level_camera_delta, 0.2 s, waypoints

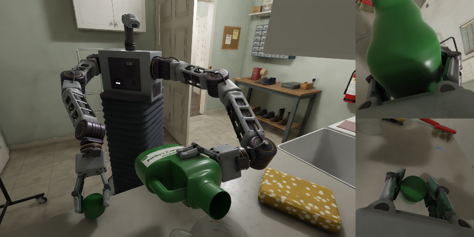R -229 424 360, 27 60 -75, -94 0 -34, 55. L 28 301 351, -94 7 -32, -16 -96 24, 91. Camera 1364, 1 39 92, 100 -3 0

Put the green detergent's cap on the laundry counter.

R500499501500500500489 L500496501501500502490
